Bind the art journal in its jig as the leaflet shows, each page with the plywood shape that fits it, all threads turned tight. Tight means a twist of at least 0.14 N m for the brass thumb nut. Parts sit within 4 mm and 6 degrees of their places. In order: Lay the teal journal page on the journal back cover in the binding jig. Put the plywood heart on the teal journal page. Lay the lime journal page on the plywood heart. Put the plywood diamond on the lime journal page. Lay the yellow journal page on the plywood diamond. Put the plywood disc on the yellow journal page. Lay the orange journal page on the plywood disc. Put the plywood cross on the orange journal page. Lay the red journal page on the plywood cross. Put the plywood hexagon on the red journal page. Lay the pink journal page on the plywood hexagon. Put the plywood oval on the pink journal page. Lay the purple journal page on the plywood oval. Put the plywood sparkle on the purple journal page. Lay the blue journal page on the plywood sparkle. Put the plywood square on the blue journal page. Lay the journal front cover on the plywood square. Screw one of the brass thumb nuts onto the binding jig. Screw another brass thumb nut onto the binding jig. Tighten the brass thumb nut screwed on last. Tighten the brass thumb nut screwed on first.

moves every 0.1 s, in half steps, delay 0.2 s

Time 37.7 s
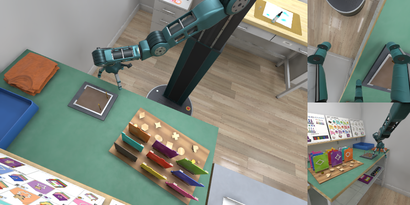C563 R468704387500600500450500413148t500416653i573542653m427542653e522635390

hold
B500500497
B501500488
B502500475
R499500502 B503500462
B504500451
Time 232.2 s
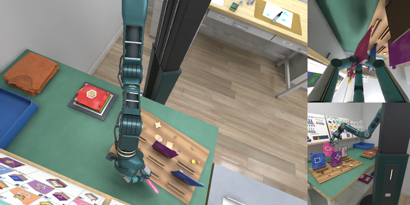C563 R507669255550578461573488568000t500491652i506503651m495503652e493642352

R390502540500516485500
R393504543500516485500
R396502548503516484500
R398502555503516482500
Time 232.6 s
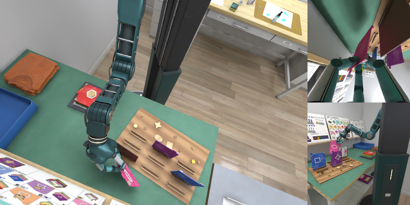C563 R484669263553572455578480559000t500491652i505503651m495503652e484645360

R400504560504516480500
R406506568507514477500
R414506577508514475500
R423508588508516473500
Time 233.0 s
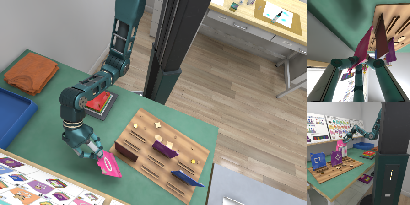C563 R464670275557566451580467550000t500491652i505503651m495503652e477647366

R432508594509516469500
R441510597510516467500
R451512600508514465500
R459514602509514463500
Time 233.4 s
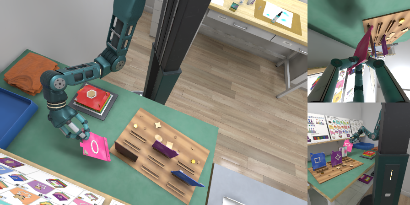C563 R449671294564555447576447538000t500491652i505503651m495503652e472648374

R461512601509514463500
R463516602511514464500
R464516604511512464500
R466518607511512464500
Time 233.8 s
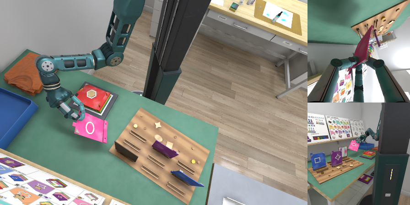C563 R441674315571541443563427526000t500491652i505503651m495503652e470649382

R466518607511512464500
R466520605511512464500
R467522601510512466500
R473526596512514466500
